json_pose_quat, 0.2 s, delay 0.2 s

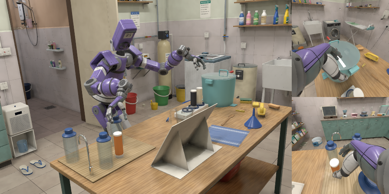R 492 -659 215, 48 -31 -82, -56 -83 -1, 65, tips 15 7 125, 24 87 126, 7 87 126, -10 40 66. L 637 347 330, 50 -28 -82, -48 -88 0, 64, tips 15 -7 125, 24 -86 126, 6 -86 126, -10 -40 66. Base. Camera 1333 -1782 742, -48 83 -28, 87 49 -5
{"right": {"position": [0.492, -0.659, 0.215], "rotation": [0.084, 0.912, -0.280, 0.287], "gripper": 0.065, "thumb": [0.015, 0.007, 0.125], "index": [0.024, 0.087, 0.126], "middle": [0.007, 0.087, 0.126], "ring": [-0.010, 0.040, 0.066]}, "left": {"position": [0.637, 0.347, 0.330], "rotation": [0.077, 0.924, -0.237, 0.291], "gripper": 0.064, "thumb": [0.015, -0.007, 0.125], "index": [0.024, -0.086, 0.126], "middle": [0.006, -0.086, 0.126], "ring": [-0.010, -0.040, 0.066]}, "base": [0.000, 0.000, 0.000]}

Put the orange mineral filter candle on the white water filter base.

{"right": {"position": [0.487, -0.685, 0.195], "rotation": [0.100, 0.901, -0.314, 0.283], "index": [0.024, 0.086, 0.126], "ring": [-0.010, 0.041, 0.065]}, "left": {"index": [0.024, -0.087, 0.126]}}
